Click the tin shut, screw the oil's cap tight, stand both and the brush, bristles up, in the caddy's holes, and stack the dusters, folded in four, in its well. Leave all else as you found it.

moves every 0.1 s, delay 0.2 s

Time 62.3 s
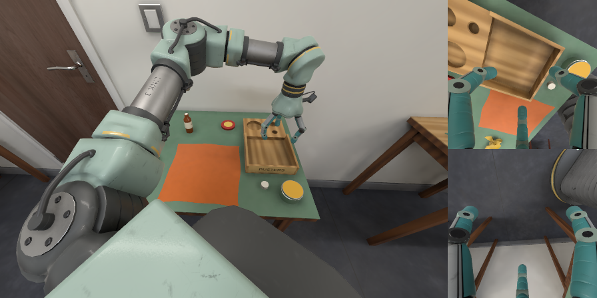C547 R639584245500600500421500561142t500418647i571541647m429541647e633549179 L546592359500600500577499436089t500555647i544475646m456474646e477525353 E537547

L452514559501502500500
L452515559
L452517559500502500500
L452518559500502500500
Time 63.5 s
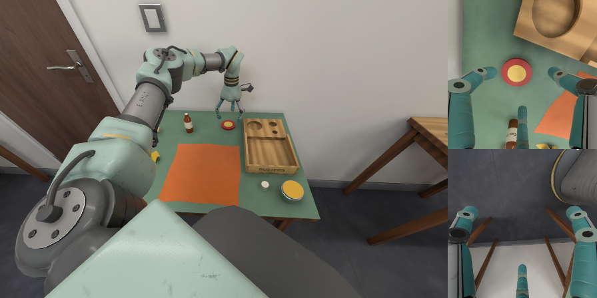C547 R639584245500600500421500561142t500418647i571541647m429541647e633549179 L507610410500600499573499431090t500553647i546474647m454474647e460539357 E537547

hold
hold
hold
hold
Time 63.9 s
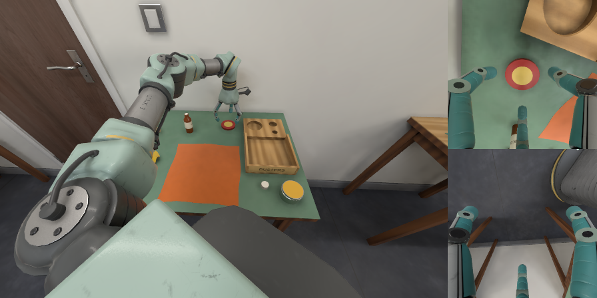C547 R639584245500600500421500561142t500418647i571541647m429541647e633549179 L505614412500600500572500431090t500553647i546474647m454474647e461543358 E537547

hold
L499498498
L499497497
hold
L498498498
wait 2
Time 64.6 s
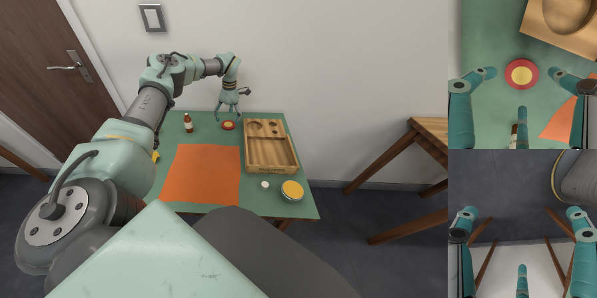C547 R639584245500600500421500561142t500418647i571541647m429541647e633549179 L505614412500600500572500431090t500553647i546474647m454474647e460543358 E537547

hold
L499506499
L500514499
L500521499
L500524499
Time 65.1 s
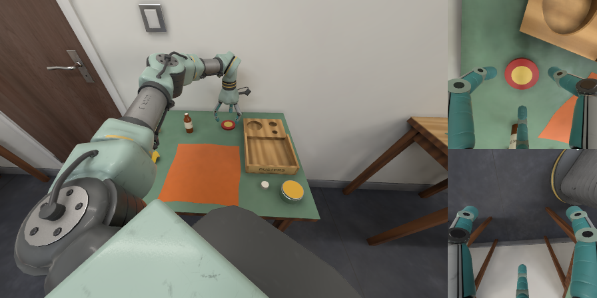C547 R639584245500600500421500561142t500418647i571541647m429541647e633549179 L505614412500600500572500431090t500553647i546474647m454474647e460543358 E537547

L499523499
L499520499
L499513499
hold
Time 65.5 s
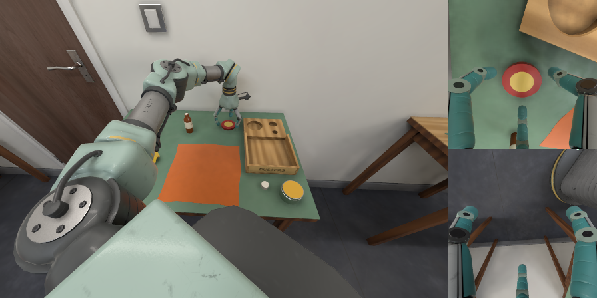C547 R639584245500600500421500561142t500418647i571541647m429541647e633549179 L505621412500600500573500431090t500553647i546474647m454474647e461547358 E537547

hold
hold
hold
hold
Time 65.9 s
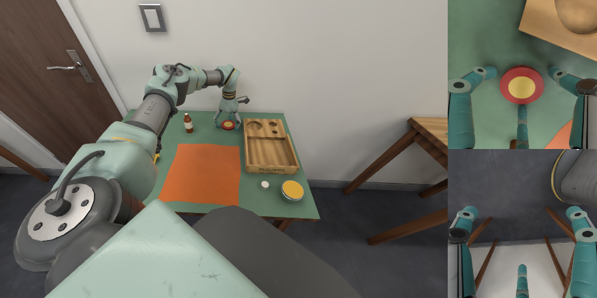C547 R639584245500600500421500561142t500418647i571541647m429541647e633549179 L505625412500600500573500431090t500553647i546474647m454474647e462549358 E537547

Lt500496500i496502500m504502500
hold
Lt500496500
Lt500495500i496502500m504502500
Lt500495500i496502500m504502500
Lt500495500i496503500m504502500
Lt500495500i496503500m504503500
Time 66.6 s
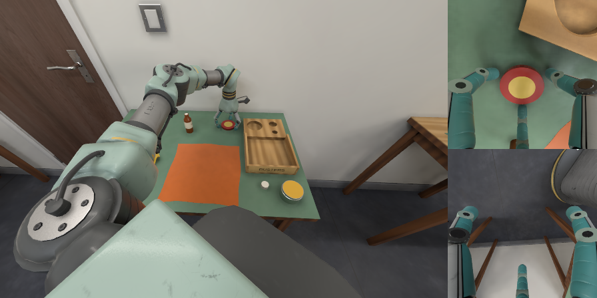C547 R639584245500600500421500561142t500418647i571541647m429541647e633549179 L505625412500600500572500431081t500547647i542476647m457475647e462549358 E537547

Lt500495500i496503500m504503500
Lt500494500i495502500m504503500
Lt500499500i499500500m504502500
Lt500497499i496502499m504502499
Lt500493498i492505498m509505498
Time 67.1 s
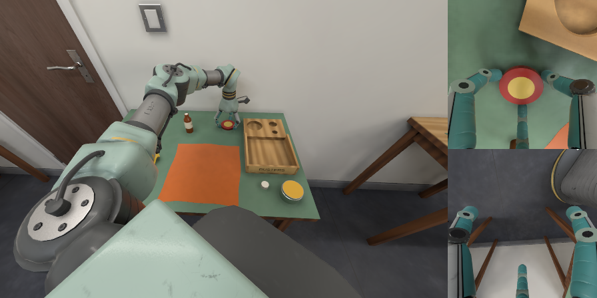C547 R639584245500600500421500561142t500418647i571541647m429541647e633549179 L505625412500600500572500431071t500541647i538478646m461478646e462549358 E537547

Lt500490497i487508497m512507497
Lt500490498i488507498m512507498
L499493499
L499481499
L501464496500498500500
L503447490500495500500
L510444478500487500500
L518452462500477500500
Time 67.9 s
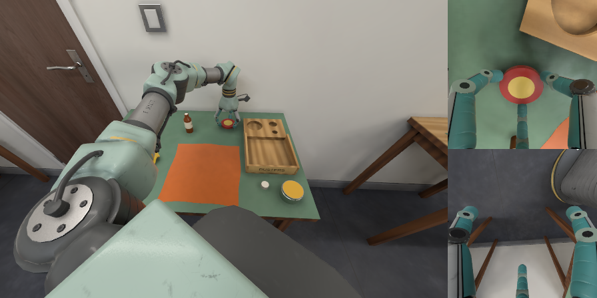C547 R639584245500600500421500561142t500418647i571541647m429541647e633549179 L505621412500600500573500431068t500540646i537479646m462478646e461547358 E537547

L525467448500469500500
L530478439500463500500
L532484436499461500500
L533487435499460500500
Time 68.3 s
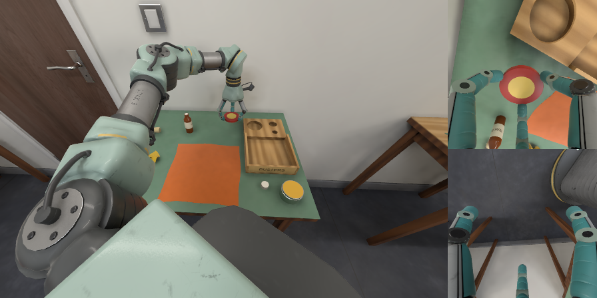C547 R639584245500600500421500561142t500418647i571541647m429541647e633549179 L510606403500600500585500447068t500540646i537479646m462478646e456537357 E537547

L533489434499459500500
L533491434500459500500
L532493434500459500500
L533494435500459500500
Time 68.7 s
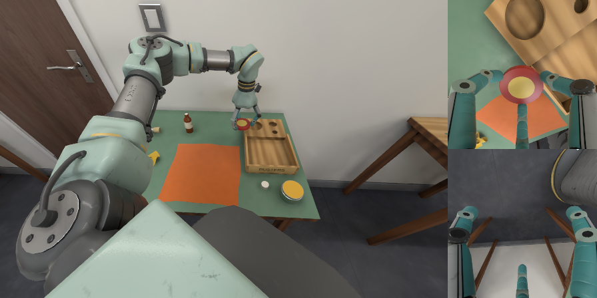C547 R639584245500600500421500561142t500418647i571541647m429541647e633549179 L521602383500600500599500486068t500540646i537479646m462478646e455533357 E537547

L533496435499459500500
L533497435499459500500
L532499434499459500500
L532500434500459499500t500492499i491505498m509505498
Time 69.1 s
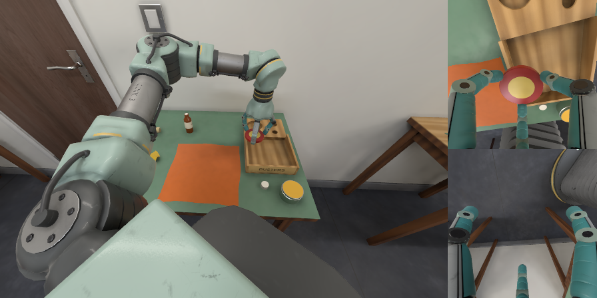C547 R639584245500600500421500561142t500418647i571541647m429541647e633549179 L531600363500600501596500529068t500540646i537479646m462478646e461533357 E537547

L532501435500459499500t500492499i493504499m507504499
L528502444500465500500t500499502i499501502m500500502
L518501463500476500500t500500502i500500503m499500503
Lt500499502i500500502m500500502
